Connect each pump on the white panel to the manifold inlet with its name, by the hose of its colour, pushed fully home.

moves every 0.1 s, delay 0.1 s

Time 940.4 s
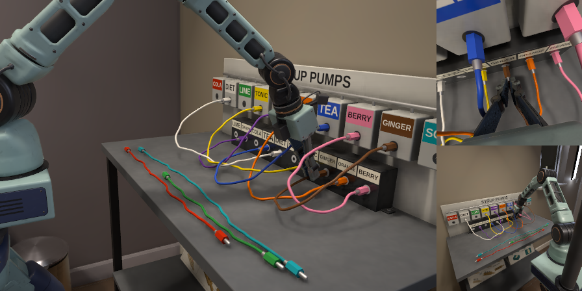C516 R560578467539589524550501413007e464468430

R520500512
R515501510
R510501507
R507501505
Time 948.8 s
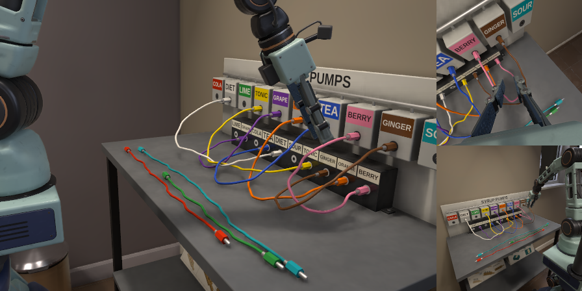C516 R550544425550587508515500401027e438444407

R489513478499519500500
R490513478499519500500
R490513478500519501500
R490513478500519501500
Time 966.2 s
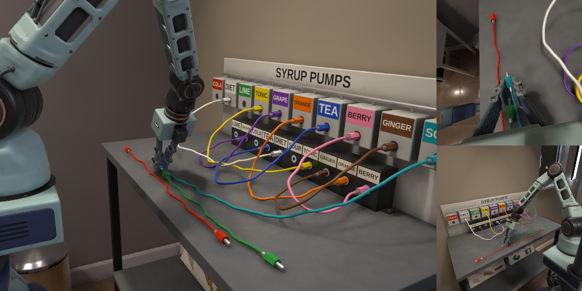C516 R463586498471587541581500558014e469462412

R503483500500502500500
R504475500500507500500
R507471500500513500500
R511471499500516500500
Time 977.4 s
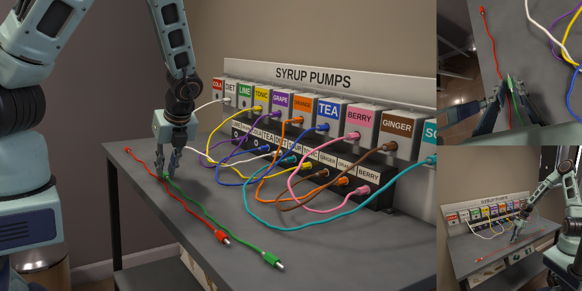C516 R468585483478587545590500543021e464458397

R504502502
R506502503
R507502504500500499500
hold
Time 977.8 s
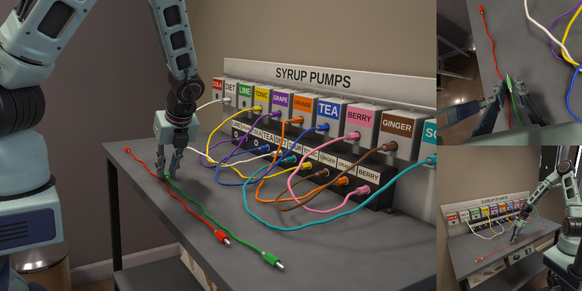C516 R469585483478587544590501543021e465459398

hold
hold
R502504500
R502506500
R503507500
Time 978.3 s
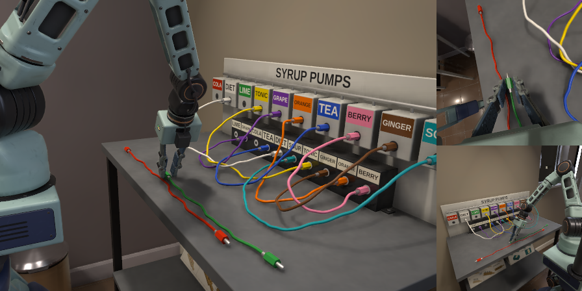C516 R470585484478587544590501543021e466459398

R503507500500500499479
hold
hold
R504507500
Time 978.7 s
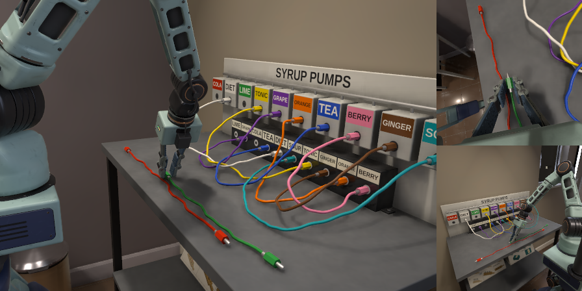C516 R469585484477587544590502544017e467460398

hold
hold
hold
hold
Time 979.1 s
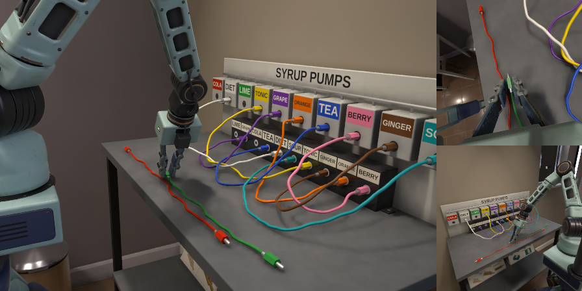C516 R469585483477587544590502544016e467460398

R505499501500502497500
R505489502500503497500
R502478505500507499500
R503468508500512500500
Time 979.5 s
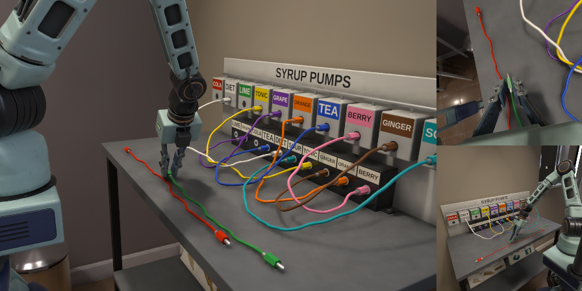C516 R471584484480587545591500542015e464458398

R505466515500515500500
R508468521501517500500
R510471527501518501500
R512476530500518501500
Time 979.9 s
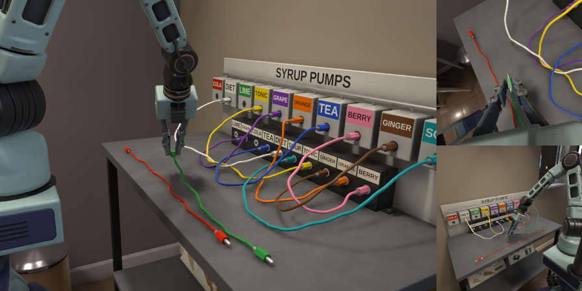C516 R473570490490587548598500521015e449449400

R513480532500518500500
R514482535500518499500
R514485535500518499500
R514486536501518500500
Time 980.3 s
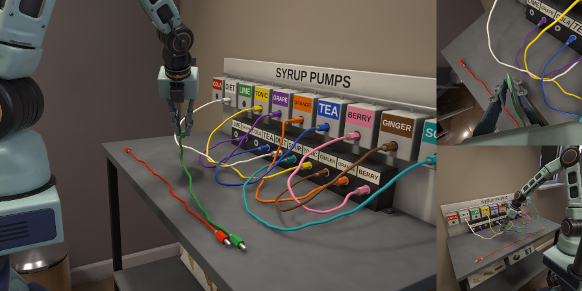C516 R479560504503587549600500493015e441445411

R513486537501518500500
R514487538501518500500
R514488538500518499500
R514487537500518499500
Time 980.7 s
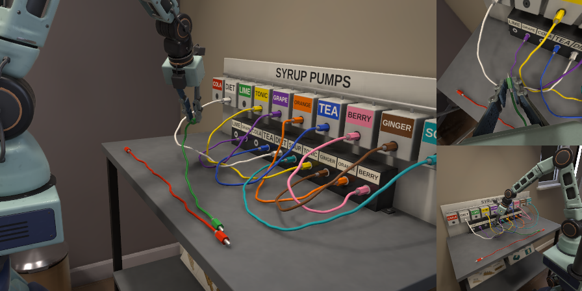C516 R485554520516587547594500467015e438446423

R513486537500518499500
R513487537501519500500
R514487537501519500500
R514487537501518499500
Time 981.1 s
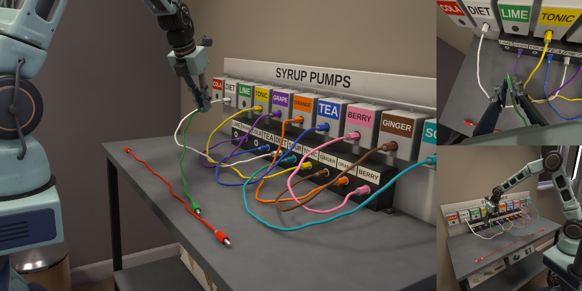C516 R492548536528587540582500443015e436450437

R515487538500518499500
R515488539500518499500
R515495538501518499500
R515505534502517499500
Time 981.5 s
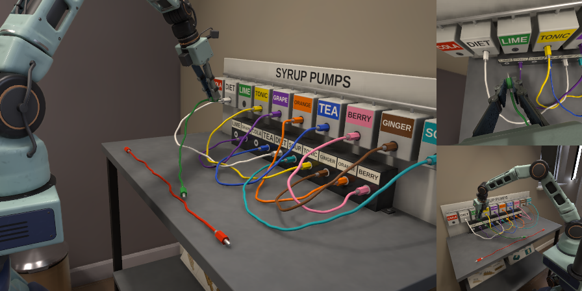C516 R498542552538587530563499423015e436460454

R513524525501511499500
R510541514501506499500
R506549505
R502550501
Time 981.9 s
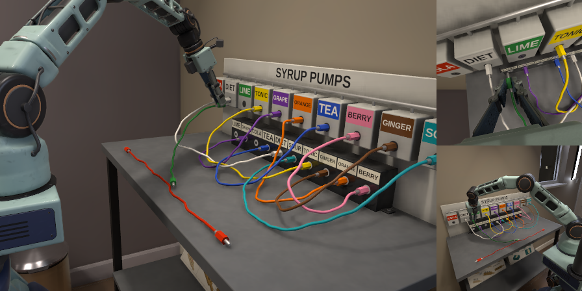C516 R504552563544587523548499412015e437473469

R500546500
R500539499
R500528499
R500518500
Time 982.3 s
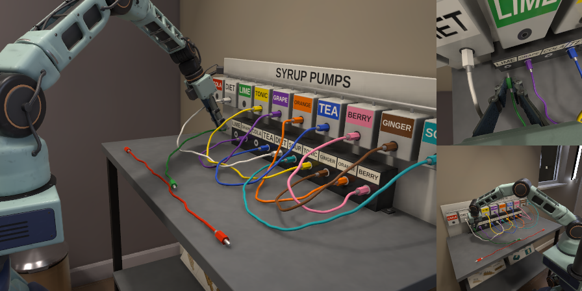C516 R505572563544587524548500412015e438480474

R500510500
R501504500
R501501500
hold
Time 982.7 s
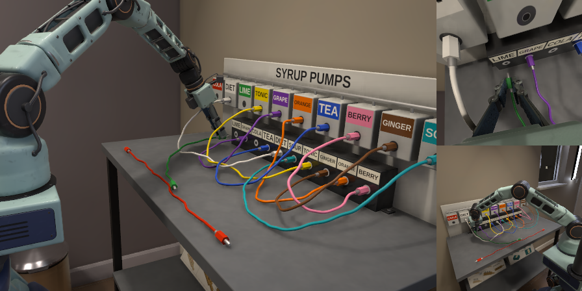C516 R505577563544587524548500412015e438482475

hold
hold
R504498501500498500500
R509497503500497500500
R511497504500497500500
